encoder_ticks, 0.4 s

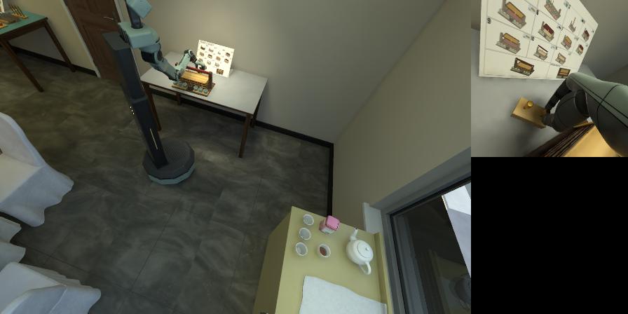R joints -38 35 68 -27 -78 48, 680 376 62, 0 0 -100, 99 -17 0, 0, tips 19 41 149, 21 69 151, 8 52 83, -13 49 74. Torso joints 645. Base. Camera -365 -1428 1303, 43 42 -80, 79 -60 10
1611,2451,2818,1738,1161,2591,0,19,41,149,21,69,151,8,52,83,-13,49,74,645,0,0,2048

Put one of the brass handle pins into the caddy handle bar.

1611,2457,2849,1741,1129,2574,0,20,54,145,23,55,146,8,53,77,-13,50,70,645,0,0,2048
